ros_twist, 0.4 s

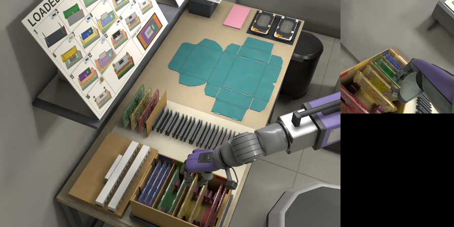R 430 520 158, 4 4 -100, 90 43 5, 16, tips 15 32 122, 24 63 123, 6 63 123, -9 31 77, -18 32 69. Base. Camera 90 1018 1205, 42 -48 -77, -76 -65 0

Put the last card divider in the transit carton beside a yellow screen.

twist: {linear: {x: 0.206, y: -0.119, z: -0.006}, angular: {x: -0.03, y: 0.02, z: -0.08}}
gripper: {position: 0.016}
thumb: {thumb_x: 0.000, thumb_y: 0.000, thumb_z: 0.000}
index: {index_x: 0.000, index_y: 0.000, index_z: 0.000}
middle: {middle_x: 0.000, middle_y: 0.000, middle_z: 0.000}
ring: {ring_x: 0.000, ring_y: 0.000, ring_z: 0.000}
little: {little_x: 0.000, little_y: 0.000, little_z: 0.000}
cmd_vel: {linear: {x: 0.000, y: 0.000}, angular: {z: 0.000}}
